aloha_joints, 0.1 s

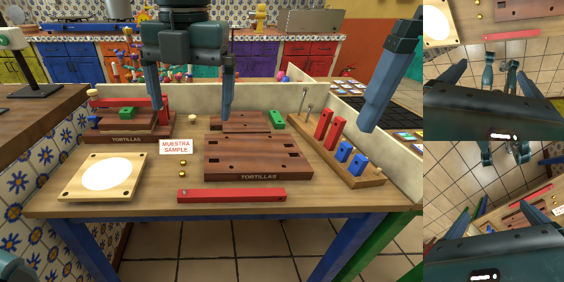R joints 149 35 -107 104 -40 98 -115, 326 -132 333, 0 0 -100, 0 100 0, 110. L joints 136 37 -104 101 -52 98 -118, 388 148 286, 0 0 -100, 0 -100 0, 110. Torso joints 244. Base. Head 17 35. Camera 112 25 429, 78 24 -58, 30 -95 0
[2.370, 0.649, -1.821, 1.757, -0.913, 1.707, -2.067, 1.00, 2.600, 0.618, -1.866, 1.816, -0.701, 1.717, -2.006, 1.00, 0.244, 0.000, 0.000, 0.000, 0.302, 0.615]

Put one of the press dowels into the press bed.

[2.369, 0.649, -1.821, 1.756, -0.913, 1.708, -2.068, 1.00, 2.599, 0.618, -1.866, 1.815, -0.701, 1.717, -2.007, 1.00, 0.244, 0.056, 0.006, 0.019, 0.302, 0.616]
